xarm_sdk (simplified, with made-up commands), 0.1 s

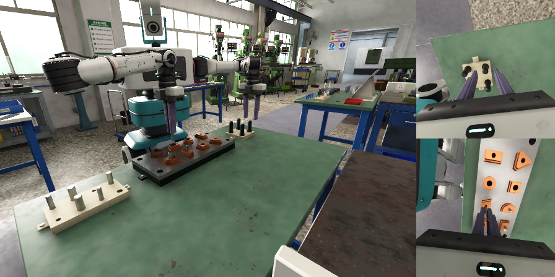R 294 -69 943, 0 -1 -100, 98 18 0, 7. L 307 377 920, 0 0 -100, 98 18 0, 48. Base. Camera 966 -387 1184, -75 55 -36, 60 80 -2
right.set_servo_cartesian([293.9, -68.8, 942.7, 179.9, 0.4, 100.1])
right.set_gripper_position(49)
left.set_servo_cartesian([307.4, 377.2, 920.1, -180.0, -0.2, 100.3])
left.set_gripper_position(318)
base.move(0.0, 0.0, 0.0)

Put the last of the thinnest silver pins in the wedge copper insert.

right.set_servo_cartesian([295.0, -67.8, 938.6, 179.8, 0.2, 100.1])
right.set_gripper_position(0)
left.set_servo_cartesian([307.4, 377.3, 920.0, -180.0, -0.1, 100.3])
